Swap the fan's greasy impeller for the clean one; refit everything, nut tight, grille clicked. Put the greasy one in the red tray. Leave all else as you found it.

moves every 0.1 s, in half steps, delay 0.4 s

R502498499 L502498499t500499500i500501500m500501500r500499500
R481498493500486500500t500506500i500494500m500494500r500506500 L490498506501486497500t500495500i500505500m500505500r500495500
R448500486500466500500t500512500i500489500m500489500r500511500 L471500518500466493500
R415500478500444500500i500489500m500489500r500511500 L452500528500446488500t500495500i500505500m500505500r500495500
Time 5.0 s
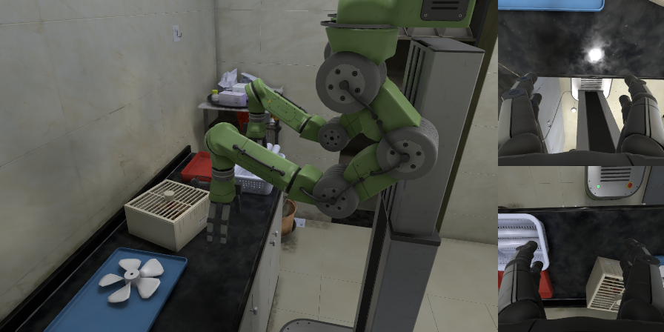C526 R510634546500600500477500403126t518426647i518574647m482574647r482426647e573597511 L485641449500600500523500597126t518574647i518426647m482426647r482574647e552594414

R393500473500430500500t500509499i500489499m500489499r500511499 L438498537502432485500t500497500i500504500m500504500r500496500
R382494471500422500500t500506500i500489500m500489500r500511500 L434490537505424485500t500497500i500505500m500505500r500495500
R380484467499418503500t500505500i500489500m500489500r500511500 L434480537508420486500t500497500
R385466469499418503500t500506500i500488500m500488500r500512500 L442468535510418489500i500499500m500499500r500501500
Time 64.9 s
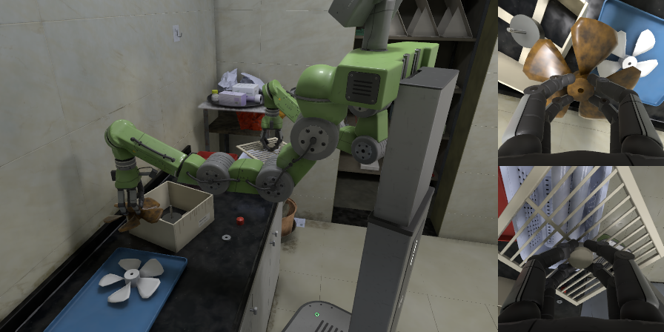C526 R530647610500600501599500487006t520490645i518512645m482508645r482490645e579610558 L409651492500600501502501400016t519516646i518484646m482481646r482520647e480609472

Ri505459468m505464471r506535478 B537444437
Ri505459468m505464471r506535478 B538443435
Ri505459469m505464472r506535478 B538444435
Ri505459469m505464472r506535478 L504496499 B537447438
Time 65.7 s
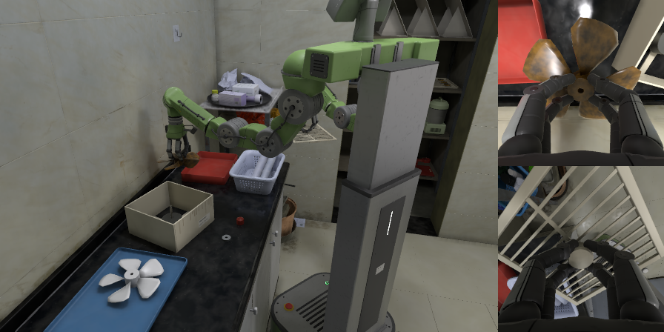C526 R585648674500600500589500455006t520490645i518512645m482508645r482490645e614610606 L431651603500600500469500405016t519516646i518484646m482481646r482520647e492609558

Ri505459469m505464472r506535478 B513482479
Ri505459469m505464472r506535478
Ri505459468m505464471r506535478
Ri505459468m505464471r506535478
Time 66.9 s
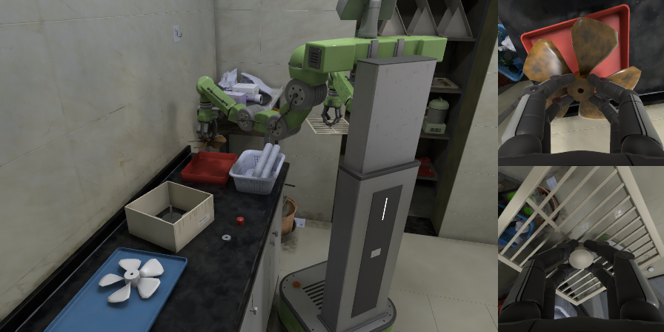C526 R614648694500600500582500443006t520490645i518512645m482508645r482490645e633610623 L452651645500600500456500410016t518516646i518484646m482481646r482520647e505609593

Ri505459468m505464471r506535478 L504512498i501528486m501533484r501465482
Ri505459468m505464471r506535478 L509540495504500502500i501528486m501533484r501465482
Ri505459468m505464471r506535478 L513568491506500503500i501528486m501533484r501465482
Ri505459468m505464471r506535478 L513584489506500503500i501528486m501533484r501465482
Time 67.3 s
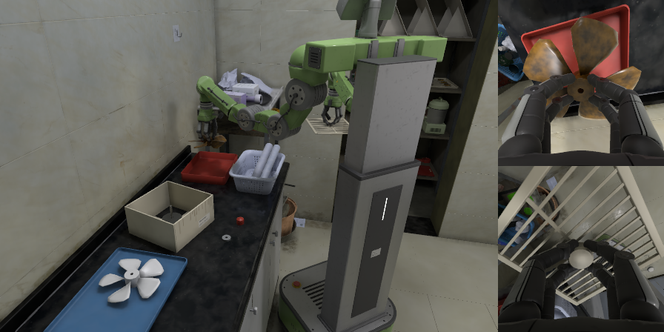C526 R613648694500600500582500443006t520490645i518512645m482508645r482490645e633610623 L452651645500600500456500410016t518516646i518484646m482481646r482520647e505609593

Ri505459468m505464471r506535478 L511588491506500503500i501528486m501533484r501465481
Ri505459468m505464471r506535478 L509592495504500502500i501528486m501533484r501465481
Ri505459468m505464471r506535478 L504584496i501528486m501533484r501465481
Ri505459468m505464471r506535478 L502566498i501528486m501533484r501465481
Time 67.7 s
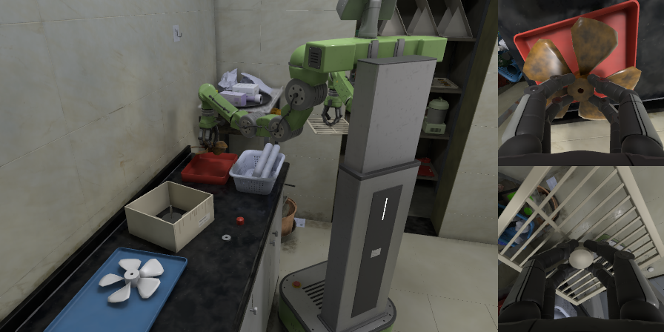C526 R613648694500600500582500443006t520490645i518512645m482508645r482490645e633610623 L453663644499600503456502410016t518516646i518484646m482481646r482520647e508619590

Ri505459468m505464471r506535478 L502546498i501528486m501533484r501465481
Ri505459468m505464471r506535478 L502532498i501528486m501533484r501465481
Ri505459468m505464471r506535478 L502520498i501528486m501533484r501465481
Ri505459468m505464471r506535478 Li501528486m501533484r501465481
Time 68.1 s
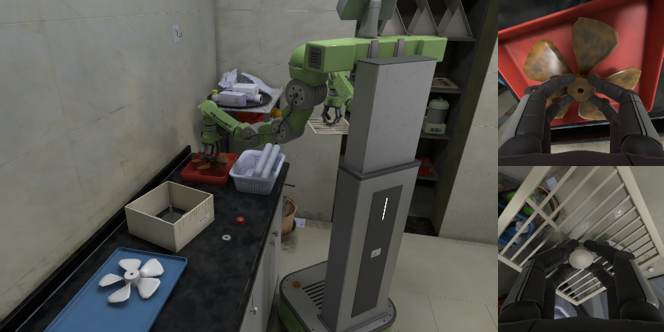C526 R613648694500600500582500443006t520490645i518512645m482508645r482490645e633610623 L454681643498600504456503410016t518516646i518484646m482481646r482520647e511627587

Ri505459468m505464471r506535478 Li501528486m501533484r501465481
Ri505459468m505464471r506535478 Li501528486m501533484r501465481
Ri505459468m505464471r506535478 Li501528486m501533484r501465481
Ri505459468m505464471r506535478 Lt500488495i501516494m501519493r501479492
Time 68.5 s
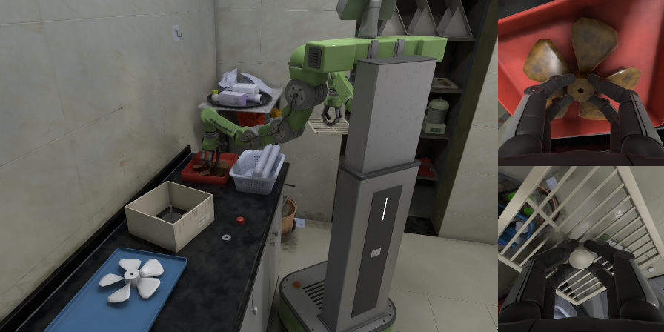C526 R613648694500600500582500443006t520490645i518512645m482508645r482490645e633610623 L454686643498600504456503410016t518516646i518484646m482481646r482520647e511629587

Ri505459468m505464471r506535478 L502500498t500499500i500502500m500502500r500498500
Ri505459468m505464471r506535478 Lt500501500i500499500m500499500r500501500
Ri505459468m505464471r506535478 Lt500501500i500499500m500499500r500502500
Ri505459468m505464471r506535478 Lt500501499i500499499m500498499r500502499
Ri505459468m505464471r506535478 L500500498t500502500i500498500m500498500r500502500
Ri505459468m505464471r506535478 Lt500509500i500491500m500492500r500507500
Ri505459468m505464471r506535478 Lt500512500i500488501m500490500r500510500
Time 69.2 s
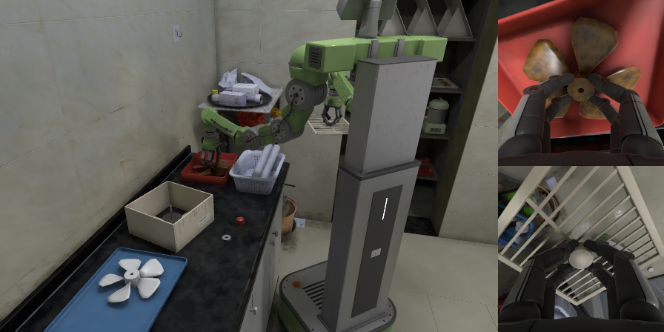C526 R613648694500600500582500443006t520490645i518512645m482508645r482490645e633610623 L454686643498600504456503410021t519519647i518482646m482479647r482522647e511629587

Ri505459468m505464471r506535478 Lt500508500m500493500r500510499
Ri505459468m505464471r506535478 Li500495500m500498500r500503499
Ri505459468m505464471r506535478 L502482498r500499500
Ri505459468m505464471r506535478 L502452498i500501500r500499500
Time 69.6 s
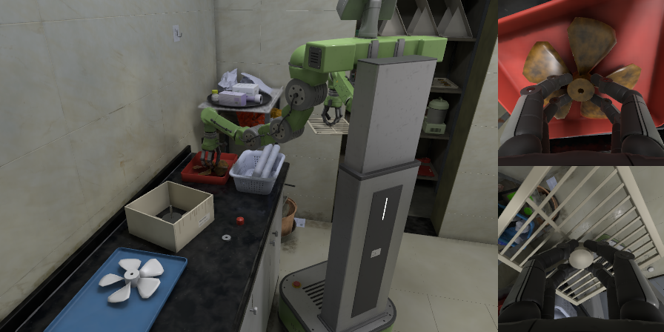C526 R613648694500600500582500443006t520490645i518512645m482508645r482490645e633610623 L454686643498600504456503410035t519526647i518475646m482473647r482527647e511629587

Ri505459468m505464471r506535478 L502422500i500501500r500498500
Ri505459468m505464471r506535478 L500406500
Ri505459468m505464471r506535478 L500400496
Ri505459469m505464472r506535478 L497400490
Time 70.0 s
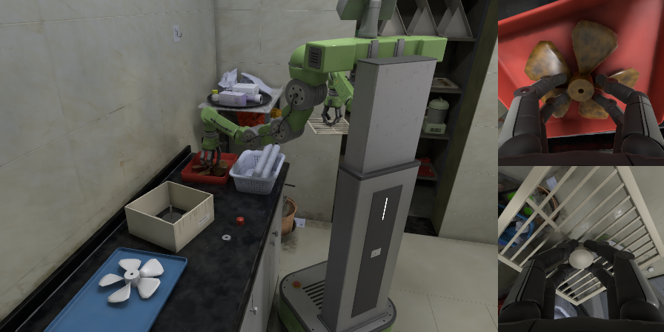C526 R613648694500600500582500443006t520490645i518512645m482508645r482490645e633610623 L454682643498600504456503410043t519529647i518470646m482471647r482530647e511628587

Ri505459469m505464472r506535478 L487416470
Ri505459468m505464471r506535478 L469440436496498498500
Ri505459468m505464471r506535478 L454468408494496497500
Ri505459468m505464471r506535478 L447486396494496495500
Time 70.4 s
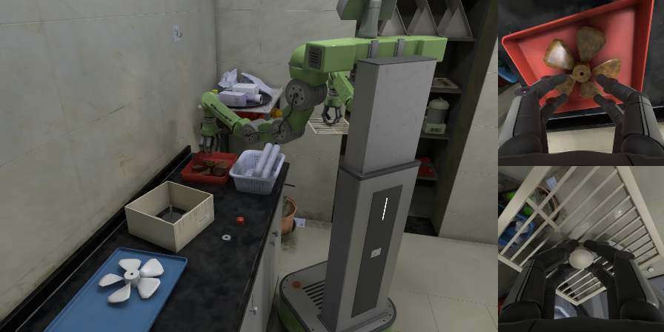C526 R613648694500600500582500443006t520490645i518512645m482508645r482490645e633610623 L454663643497600505456503410042t519529647i518471647m482471647r482529646e510621588

Ri505459468m505464471r506535478 L451498402
Ri505459468m505464471r506535478 L461500419496498498500
Ri505459468m505464471r506535478 L474498447496498500500
Ri505459468m505464471r506535478 L489496475
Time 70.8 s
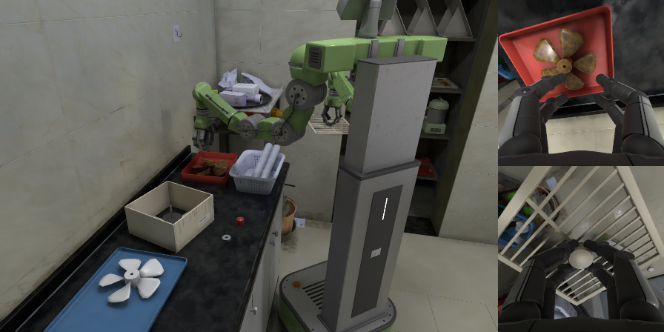C526 R613648694500600500582500443006t520490645i518512645m482508645r482490645e633610623 L446654626499600502458502409042t519529647i518471647m482471647r482529646e506616582

Ri505459468m505464471r506535478
Ri505459469m505464472r506535478
Ri505459469m505464472r506535478
Ri505459468m505464471r506535478
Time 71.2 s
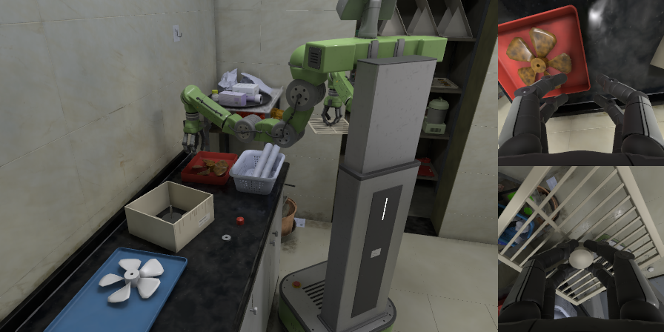C526 R613648694500600500582500443006t520490645i518512645m482508645r482490645e633610623 L439654614500600501459501409042t519529647i518471647m482471647r482529646e503615576

Ri505459468m505464471r506535478
Ri505459468m505464471r506535478 L504498498
Ri505459468m505464471r506535478
Ri505459468m505464471r506535478
Ri505459468m505464471r506535478
Ri505459468m505464471r506535478
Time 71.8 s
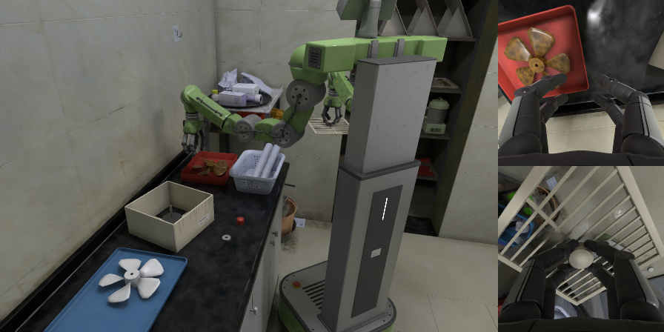C526 R613648694500600500582500443006t520490645i518512645m482508645r482490645e633610623 L439654614500600500459500409042t519529647i518471647m482471647r482529646e503615577

Ri505459468m505464471r506535478
Ri505459469m505464472r506535478 B497504505
Ri505459469m505464472r506535478 B491511514
Ri505459468m505464471r506535478 L500498496 B482521525
Ri505459468m505464471r506535478 B475530535
Ri505459468m505464471r506535478 B468538544
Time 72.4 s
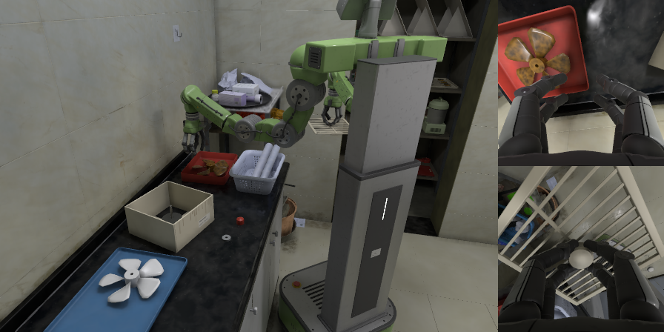C526 R613648694500600500582500443006t520490645i518512645m482508645r482490645e632610623 L440654614500600500459500409042t519529647i518471647m482471647r482529646e503615576

Ri505459468m505464471r506535478 B462543552
Ri505459468m505464471r506535478 B458547557
Ri505459469m505464472r506535478 B455549561
Ri505459469m505464472r506535478 B454551563
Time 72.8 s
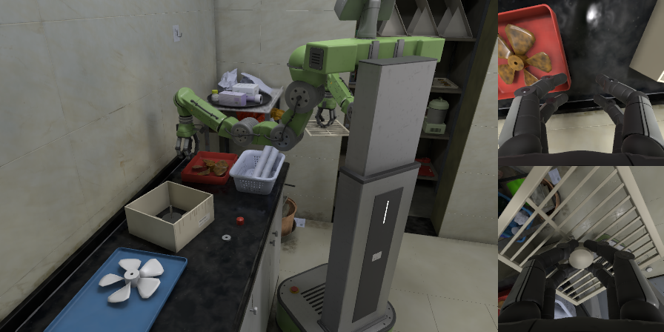C526 R598648683500600499586500449006t520490645i518512645m482508645r482490645e619610611 L431654591499600500466499406042t519529647i518471647m482471647r482529646e495615552

Ri505459468m505464471r506535478 B454550563
Ri505459468m505464471r506535478 B456549561
Ri505459468m505464471r506535478 B460545556
Ri505459469m505464472r506535478 B464541550
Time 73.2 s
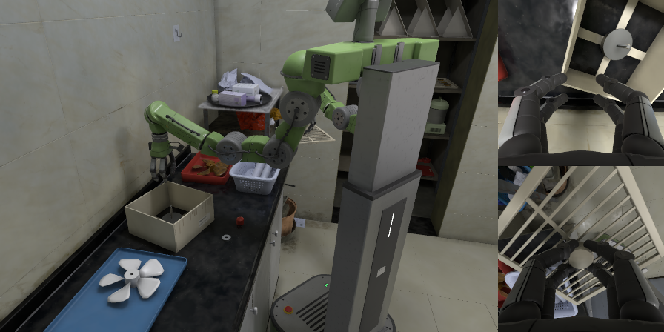C526 R565648655500600500594500465006t520490645i518512645m482508645r482490645e599610588 L416655535500600500482500402042t519529647i518471647m482471647r482529646e487615508

Ri505459469m505464472r506535478 B470534542
Ri505459468m505464471r506535478 B477527533
Ri505459468m505464471r506535478 B485518522
Ri505459468m505464471r506535478 B492509511
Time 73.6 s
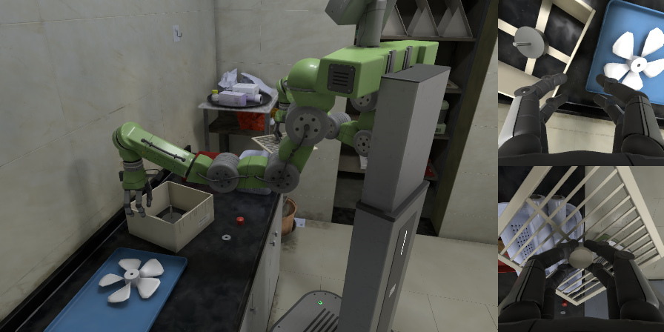C526 R538648621500600500598500481006t520490645i518512645m482508645r482490645e583610562 L412655478500600501499501400042t519529647i518471647m482471647r482529646e486615465

Ri505459469m505464472r506535478
Ri505459469m505464472r506535478
Ri505459468m505464471r506535478
Ri505459468m505464471r506535478
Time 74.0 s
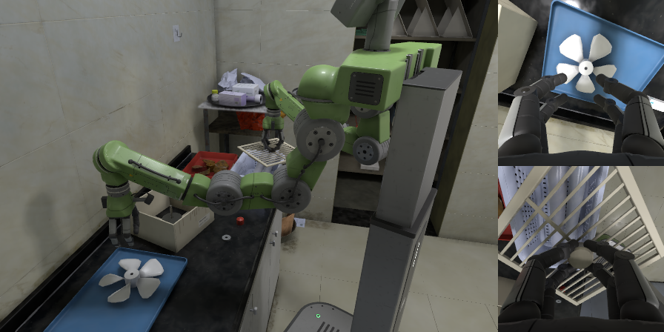C526 R528647602500600500599500490006t520490645i518512645m482508645r482490645e578610551 L414655449500600501508501400042t519529647i518471647m482471647r482529646e488615447

Ri505459468m505464471r506535478
Ri505459468m505464471r506535478
Ri505459469m505464472r506535478
Ri505459469m505464472r506535478
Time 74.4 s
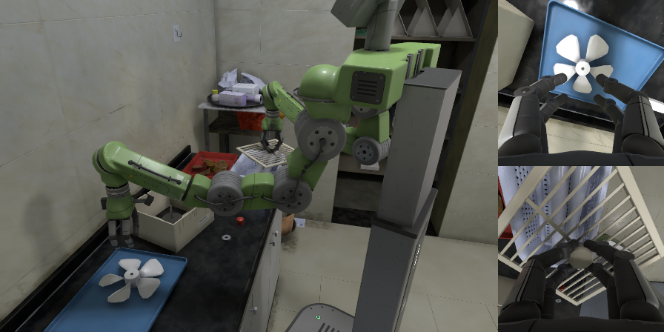C526 R528648604500600500599500490006t520490645i518512645m482508645r482490645e578610551 L414654451500600500508500400042t519529647i518471647m482471647r482529646e488615447

Ri505459468m505464471r506535478
Ri505459468m505464471r506535478
Ri505459468m505464471r506535478 L503506500500498500500
Ri505459469m505464472r506535478 L502532497500488500500
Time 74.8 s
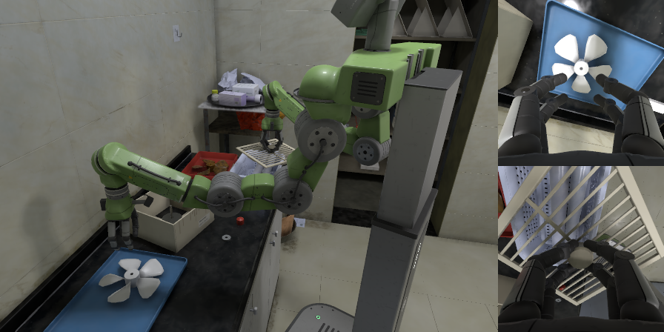C526 R527648603500600500599500490006t520490645i518512645m482508645r482490645e578610551 L414654449500600500508500400042t519529647i518471647m482471647r482529646e488615447

Ri505459469m505464472r506535478 L501562498500480500500
Ri505459468m505464471r506535478 L498584499500472500500
Ri505459468m505464471r506535478 L500590500500470500500
Ri505459468m505464471r506535478 L501580498499474502500
